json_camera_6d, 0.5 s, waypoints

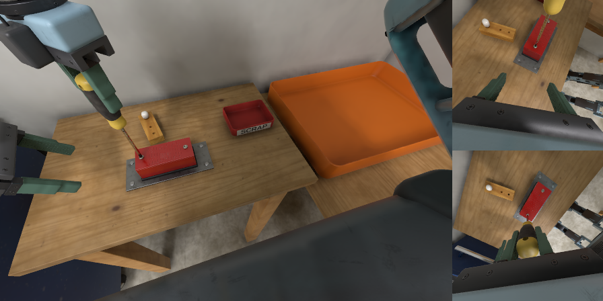R -192 -80 285, 2 58 82, 88 37 -29, 31. L -293 30 339, 49 24 84, 53 68 -50, 85. Base. Camera 400, 0 -59 -81
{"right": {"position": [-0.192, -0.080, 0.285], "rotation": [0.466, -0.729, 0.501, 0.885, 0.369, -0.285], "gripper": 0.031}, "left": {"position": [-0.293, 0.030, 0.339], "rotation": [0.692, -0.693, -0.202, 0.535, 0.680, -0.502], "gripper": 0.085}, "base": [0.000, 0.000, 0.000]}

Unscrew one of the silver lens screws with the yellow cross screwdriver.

{"right": {"position": [-0.191, -0.077, 0.290], "rotation": [-0.509, -0.709, 0.488, 0.861, -0.413, 0.298], "gripper": 0.000}, "left": {"position": [-0.294, 0.030, 0.340], "rotation": [0.692, -0.693, -0.201, 0.535, 0.679, -0.503], "gripper": 0.085}, "base": [0.000, 0.000, 0.000]}
